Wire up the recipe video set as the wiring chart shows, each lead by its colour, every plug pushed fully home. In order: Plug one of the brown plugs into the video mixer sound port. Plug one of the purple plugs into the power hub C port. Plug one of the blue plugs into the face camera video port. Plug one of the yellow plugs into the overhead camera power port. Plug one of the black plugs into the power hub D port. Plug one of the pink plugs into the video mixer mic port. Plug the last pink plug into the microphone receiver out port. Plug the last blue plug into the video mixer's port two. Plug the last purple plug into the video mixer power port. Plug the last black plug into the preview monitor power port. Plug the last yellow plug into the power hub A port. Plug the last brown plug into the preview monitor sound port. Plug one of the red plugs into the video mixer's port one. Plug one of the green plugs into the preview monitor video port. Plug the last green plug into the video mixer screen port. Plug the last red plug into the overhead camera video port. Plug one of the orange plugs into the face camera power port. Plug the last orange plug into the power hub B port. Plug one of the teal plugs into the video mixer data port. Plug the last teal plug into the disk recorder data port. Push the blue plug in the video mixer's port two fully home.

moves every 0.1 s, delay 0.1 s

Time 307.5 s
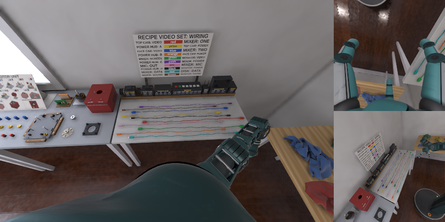C554 R607691310500600500521500598148t500416653i573542653m427542653e560619288 E513553

hold
R503500495500499499500t500506500i495497500m505497500
R508500486499497498500t500512500i490494500m510494500
R514499475498495497500t500511500i490494500m510494500
R518496466498493496500t500509500i491495500m509495500
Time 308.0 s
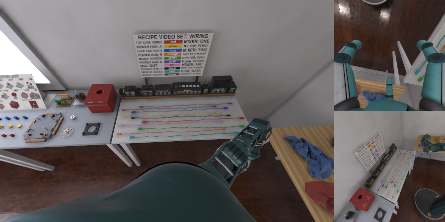C554 R609691306502600499518501598134t500425653i565538653m435538653e559620286 E513553

R518492458497492494500t500506500i491495500m509495500
R515488453496492493500t500505500i491495500m509495500
R511483451496493493500t500505500i491495500m509495500
R506479451497494494500t500507500i491495500m509495500
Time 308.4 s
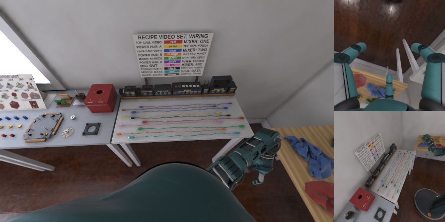C554 R617687288511599495507504600112t500433653i554531653m446531653e556630276 E513553

R501476452497495494500t500508500i490494500m510494500
R498474453496496494500t500508500i490494500m510494500
R496472454496497494500t500508500i490494500m510494500
R495471456496498495500t500508500i490494500m510494500
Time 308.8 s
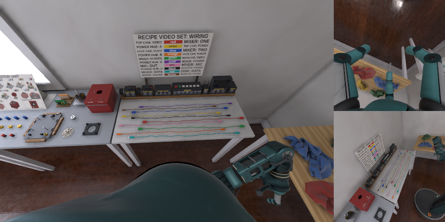C554 R618676267520598492501508600088t500443653i543525653m457525653e549639265 E513553

R494472458497498495500t500508500i489494500m511494500
R494474462497498496500t500509500i489494500m511494500
R495479469497498497500t500512500i489494500m511494500
R496485478498499497500t500512500i489493500m511493500
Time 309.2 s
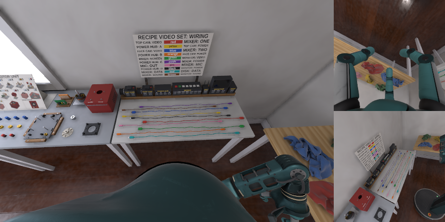C554 R615664250527596490498511599061t500454653i530517653m470517653e545643257 E513553

R498491487t500513499i488493499m512493499
R499496494499500499500t500513499i493496499m507496499
Rt500513500i495497500m505497500
R500500500t500512500i497498500m503498500
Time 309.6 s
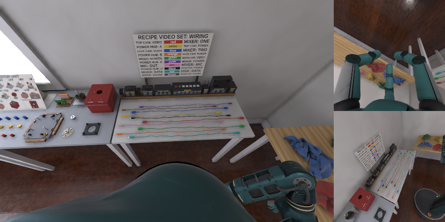C554 R615661245529595488498513599032t500470652i519511652m481511652e544644255 E513553

Rt500503500i498499500m502499500
Rt500508497i486492494m514492494
Rt500503500i499499500m501499500
Rt500507498i492495496m508495496 B502500498
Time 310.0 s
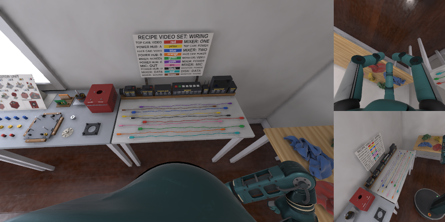C554 R615661245529595488498513599014t500480651i511506650m489506650e544644255 E513553

Rt500516493i483490489m517490489 B508500494
Rt500499500i502501501m498501501 B517500489
Rt500495503i509505504m491505504 B526500483
Ri509505504m491505504 B534499477
